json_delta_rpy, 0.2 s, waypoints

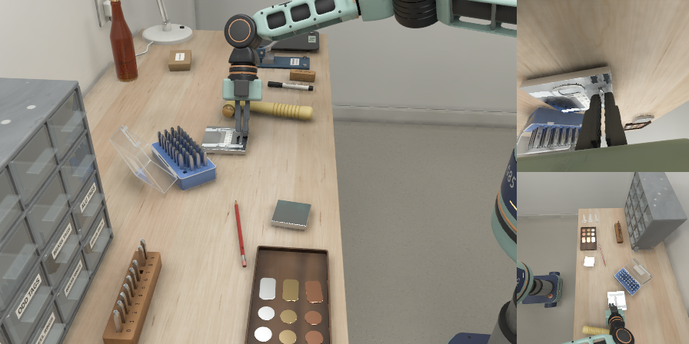R 712 -161 12, -2 50 -86, -100 -4 0, 5. Camera 588 807 597, 7 -82 -57, -100 -9 0

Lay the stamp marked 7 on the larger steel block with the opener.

{"arm": {"position": {"x": 1.1, "y": 0.0, "z": -0.7}, "rotation": {"roll": -0.1, "pitch": 0.0, "yaw": -0.1}, "grip": 0.00}}
